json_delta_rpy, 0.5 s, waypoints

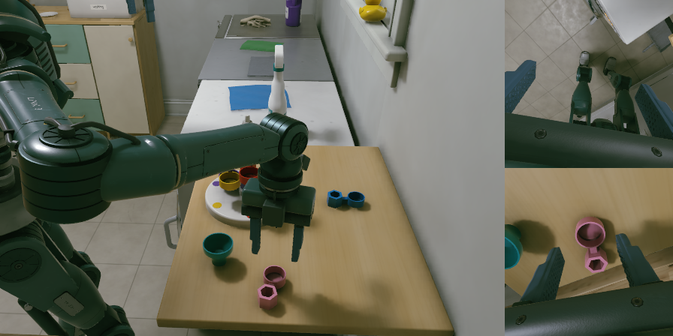R 319 -552 71, -8 -7 -99, 60 -80 0, 58. L 446 185 311, 0 0 -100, 0 -100 0, 110. Base. Camera -20 -937 573, 50 67 -55, 80 -60 0

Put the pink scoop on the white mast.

{"right": {"position": {"x": -5.2, "y": -7.9, "z": -18.1}, "rotation": {"roll": -0.5, "pitch": 0.4, "yaw": -2.2}}, "left": {"position": {"x": 0.0, "y": 0.1, "z": 0.0}}, "base": {"forward": 0.0, "left": -0.2, "turn_left": 0.0}}
